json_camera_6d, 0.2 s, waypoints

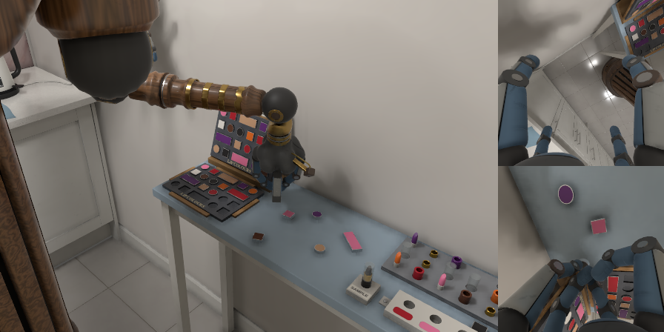R 80 54 1184, 4 68 73, -100 -4 9, 7, tips 0 -9 179, 34 0 132, -1 18 178, 17 0 149. L -385 -356 1329, 0 86 51, 89 24 -40, 195, tips 0 110 179, 110 0 179, 0 -110 179, -110 0 179. Base. Camera 709, 0 -86 -52
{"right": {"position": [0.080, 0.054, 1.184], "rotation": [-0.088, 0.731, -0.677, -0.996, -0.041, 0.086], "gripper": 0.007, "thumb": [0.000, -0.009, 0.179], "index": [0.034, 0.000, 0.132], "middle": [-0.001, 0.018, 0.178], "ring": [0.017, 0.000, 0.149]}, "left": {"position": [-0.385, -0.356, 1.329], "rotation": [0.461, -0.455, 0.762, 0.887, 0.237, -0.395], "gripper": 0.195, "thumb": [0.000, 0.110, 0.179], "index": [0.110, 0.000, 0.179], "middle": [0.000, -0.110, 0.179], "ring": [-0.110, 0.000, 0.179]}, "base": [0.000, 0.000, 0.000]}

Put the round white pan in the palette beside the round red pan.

{"right": {"position": [0.038, 0.062, 1.168], "rotation": [-0.108, 0.728, -0.677, -0.994, -0.057, 0.097], "gripper": 0.000, "thumb": [0.000, -0.003, 0.175], "index": [0.035, 0.000, 0.132], "middle": [0.000, 0.010, 0.174], "ring": [0.017, 0.000, 0.149]}, "left": {"position": [-0.385, -0.356, 1.329], "rotation": [0.461, -0.456, 0.762, 0.888, 0.238, -0.395], "gripper": 0.195, "thumb": [0.000, 0.110, 0.179], "index": [0.110, 0.000, 0.179], "middle": [0.000, -0.110, 0.179], "ring": [-0.110, 0.000, 0.179]}, "base": [0.000, 0.000, 0.000]}
